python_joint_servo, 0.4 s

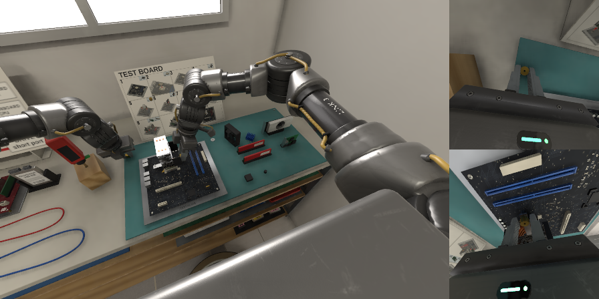R joints 91 13 -100 87 -62 7 75, 546 -7 62, -1 34 -94, -100 -3 0, 24. L joints 95 22 -117 83 -57 -9 152, 659 213 23, 34 1 -94, 2 -100 0, 16. Torso joints 730. Base. Head -20 51. Camera 122 -27 570, 59 -22 -77, -35 -94 0
right.servo_j([1.592, 0.221, -1.739, 1.522, -1.074, 0.122, 1.300])
right.gripper.move(0.024)
left.servo_j([1.666, 0.391, -2.044, 1.440, -0.988, -0.165, 2.650])
left.gripper.move(0.016)
torso.move(0.730)
base.move(0.000, 0.000, 0.000)
head.move(-0.357, 0.883)

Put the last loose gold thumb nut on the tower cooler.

right.servo_j([1.591, 0.222, -1.740, 1.523, -1.073, 0.121, 1.300])
left.servo_j([1.748, 0.403, -2.027, 1.495, -1.047, -0.122, 2.684])
left.gripper.move(0.010)
head.move(-0.355, 0.882)
